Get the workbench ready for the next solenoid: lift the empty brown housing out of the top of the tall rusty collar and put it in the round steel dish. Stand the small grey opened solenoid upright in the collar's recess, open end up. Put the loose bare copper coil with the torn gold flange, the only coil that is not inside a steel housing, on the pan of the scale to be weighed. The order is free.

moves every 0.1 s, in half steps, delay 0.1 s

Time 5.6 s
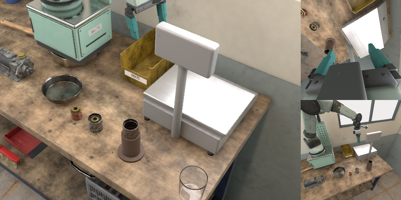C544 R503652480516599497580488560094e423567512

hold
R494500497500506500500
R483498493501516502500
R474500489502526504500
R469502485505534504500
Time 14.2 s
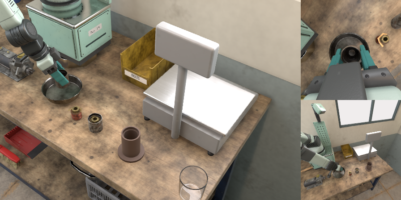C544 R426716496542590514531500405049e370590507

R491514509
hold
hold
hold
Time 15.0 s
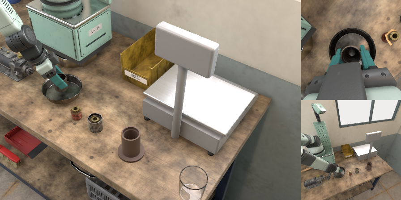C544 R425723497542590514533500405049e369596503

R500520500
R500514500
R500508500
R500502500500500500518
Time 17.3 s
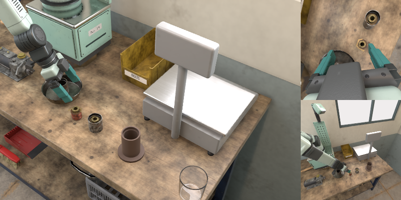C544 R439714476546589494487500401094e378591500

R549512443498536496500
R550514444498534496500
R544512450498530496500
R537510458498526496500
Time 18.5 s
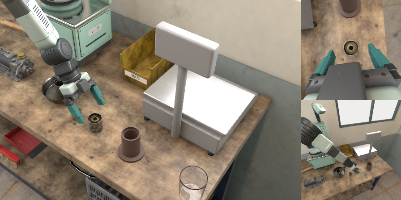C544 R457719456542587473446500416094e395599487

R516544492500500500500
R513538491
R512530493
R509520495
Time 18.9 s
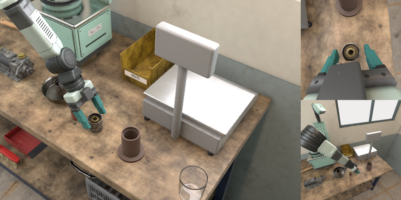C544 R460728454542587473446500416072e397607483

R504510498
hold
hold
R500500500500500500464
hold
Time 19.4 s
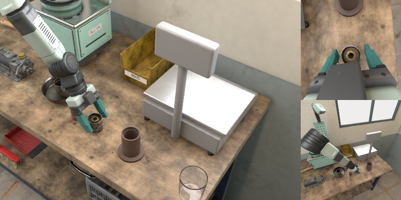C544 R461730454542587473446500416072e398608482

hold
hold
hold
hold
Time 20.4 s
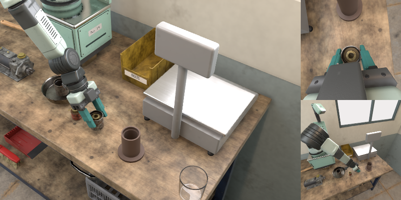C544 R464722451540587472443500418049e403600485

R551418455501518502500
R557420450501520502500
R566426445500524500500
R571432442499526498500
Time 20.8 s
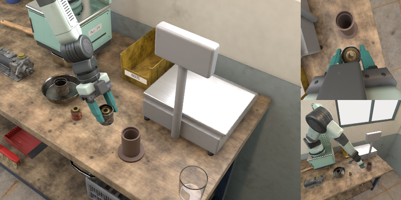C544 R474707442536588468433500426049e418588490

R570450445496524497500
R568464448496522497500
R556488459497518499500
R541508470498514501500
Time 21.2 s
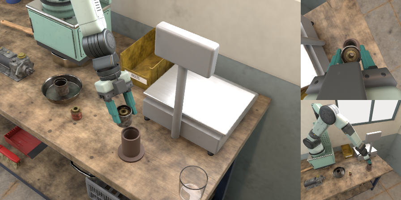C544 R488698431531587461421501438049e441584498

R519520485
R506522495
R497518499
R498512501
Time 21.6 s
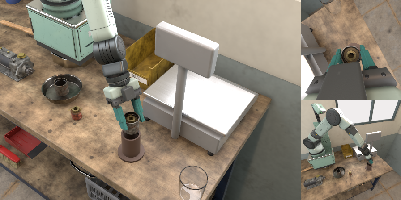C544 R492702428529587459419500442049e450589497

hold
hold
hold
R500506500
R499514498
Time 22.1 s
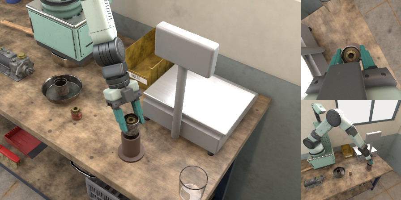C544 R492703428529587459419500442049e449589497

R497518499
R498518501
R500514500
R500512500
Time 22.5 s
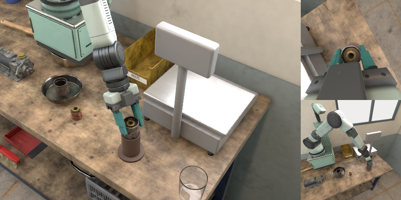C544 R492707428529587459419500442049e449592495

hold
hold
R500498500
hold
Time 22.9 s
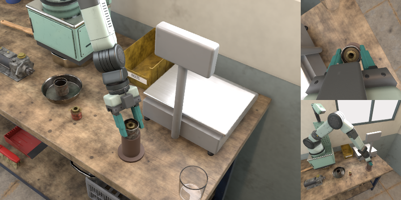C544 R492709428529587459419500442049e449593494

R500500500500500500518
hold
hold
hold
hold
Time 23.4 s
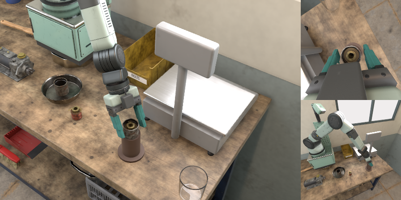C544 R492708428529587459419500442067e449593494

hold
R494476510500500500527
R484454522
R470458534500494500500
R454478547503488501500
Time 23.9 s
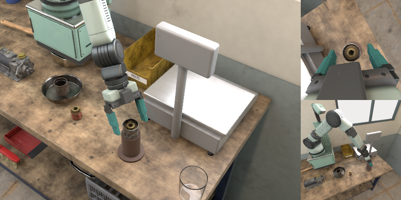C544 R490703431529587459419500441094e445586497

R432502556503482501500
R419520561504476503500
R414532559504474503500
R410538561504474503500
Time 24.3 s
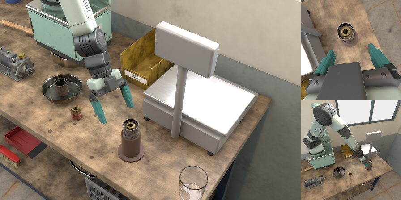C544 R478703441533587464427500432094e429583495

R414540559503474501500
R415540558501476502500
R415540558501476502500e388534498
R416540560502476499500e387538505
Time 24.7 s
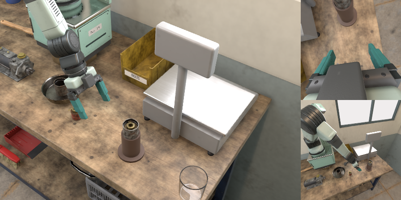C544 R457712455538589473443499418094e398589492

R424536553502480499500e404536510
R437530544500482500500e423528513
R451524535500486500500e441522513
R462518527500490500500e458516511
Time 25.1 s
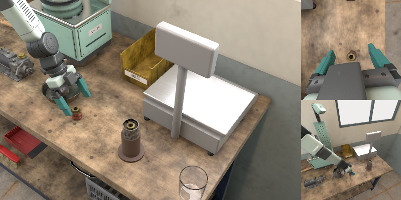C544 R442719466542588479455500411094e381596495

R481508515e480508506
Re495502503
R500500500
hold
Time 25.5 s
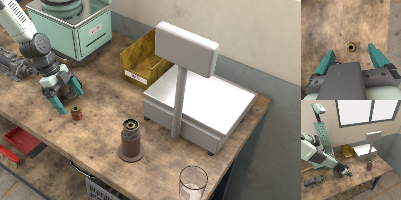C544 R438721469542588480458500409094e378597496

R502504499500500500474
R507520496
R513538495
R518546495
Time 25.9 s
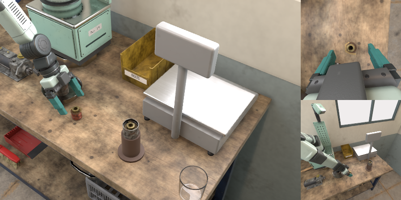C544 R439724468542588480458500409078e378601493

R515544494
R512534496
R505522497
R504512498
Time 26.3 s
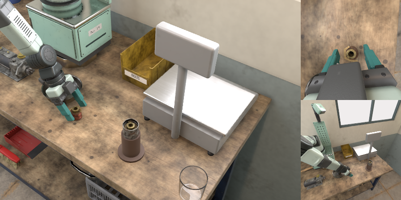C544 R442732467542588480458500409068e380608489

R502504499
hold
R500498500500500500460
R500500500500500500460
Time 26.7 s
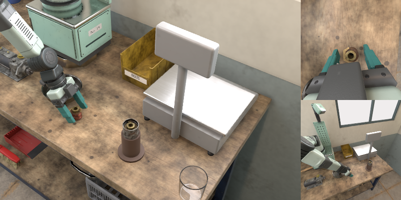C544 R442733467542588480458500409068e380609488

R500500500500500500460
hold
R500500500500500500470
R500500500
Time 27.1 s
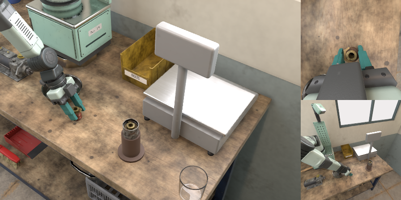C544 R442733467542588480458500409039e380609488

hold
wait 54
R509480500
R524460499
R548444497
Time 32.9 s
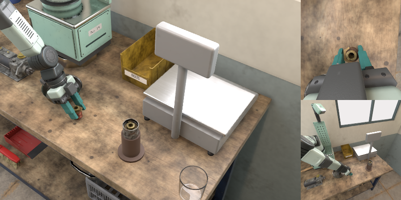C544 R445729467542588480458500409039e383605489

R567440499501500502500
R583442499
R592446499501500502500
R597450499
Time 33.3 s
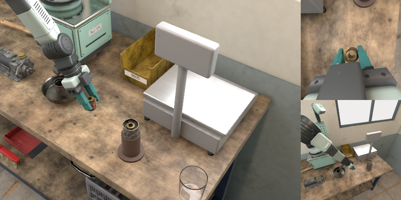C544 R461717467541589481458500409039e401592490

R598450501503502501500
R599452504
R599452504500502500500
R599456507497504499500
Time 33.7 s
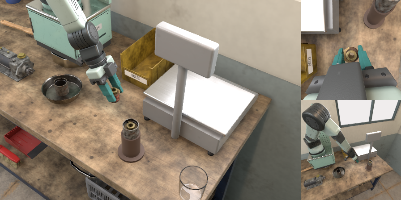C544 R482707467541589481457501410039e422583495

R601460508
R604468513499504498500
R603478516499504498500
R605488519499504498500
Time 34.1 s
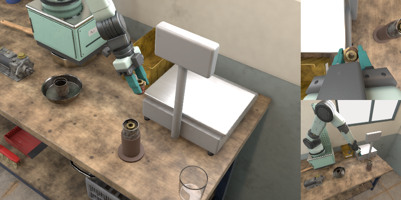C544 R504700469541589479454500411039e443578503

R603496520499504498500
R606498521499504498500
R601498517499504498500
R590500512499504498500
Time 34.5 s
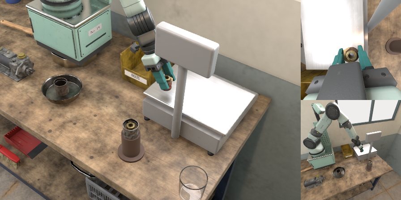C544 R523699473541588478452500412039e458580510

R571502506
R551508503
R532512501
R518508500
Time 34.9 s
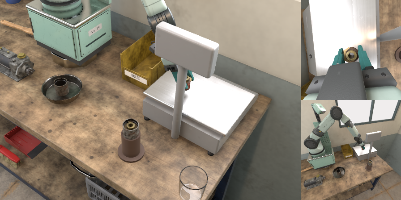C544 R538701474541588477451500413039e473585518

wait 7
R500500500
hold
hold
hold
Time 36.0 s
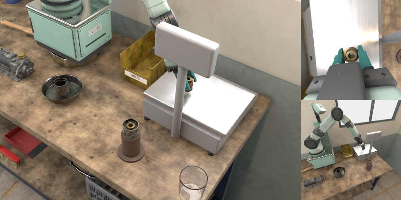C544 R538701474541588477451500413039e474586518

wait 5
R500510500
R500518500500502500500
R500520500
R500516500
R500512500
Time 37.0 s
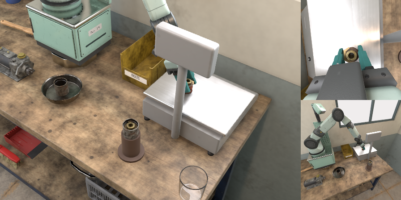C544 R539704474541588477450500413039e475588517

R500510500
hold
R498502501500500500518
hold
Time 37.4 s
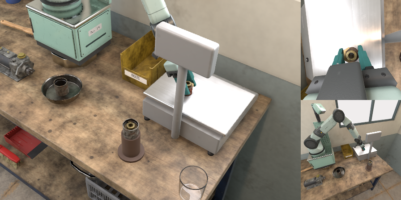C544 R539706474541588476450500413039e475589516

hold
R500500500
hold
hold
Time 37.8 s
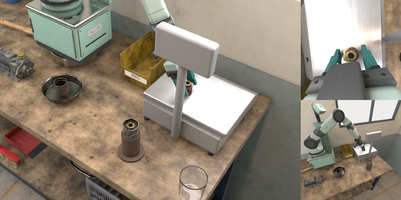C544 R538707474541588477450500413057e475589515

R493480504500500500537
R486460507
R489444508
R495440507
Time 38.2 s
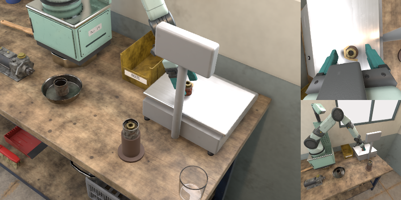C544 R537701475541588476450500413092e472583519

R504438500
R511444494
R511454492
R508466494
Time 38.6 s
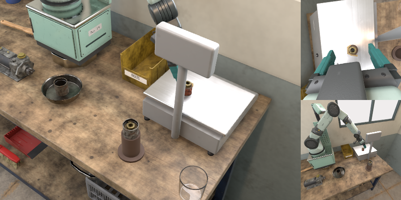C544 R537690475541588477450500413094e472578526

R504482495
hold
hold
R500500500
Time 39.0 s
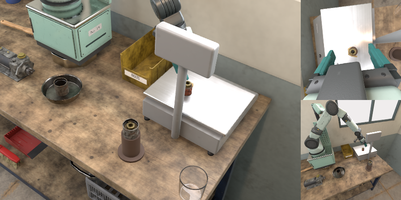C544 R538685474541588477450500413094e472577528

hold
hold
hold
hold
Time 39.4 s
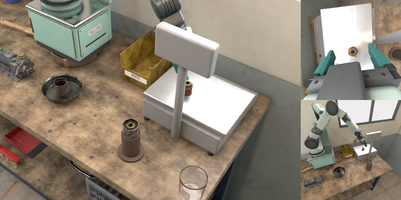C544 R538685474541588477450500413094e472577528

hold
hold
hold
hold
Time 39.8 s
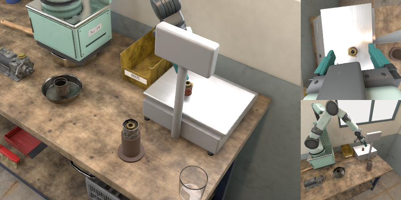C544 R538685474541588477450500413094e472577528

done
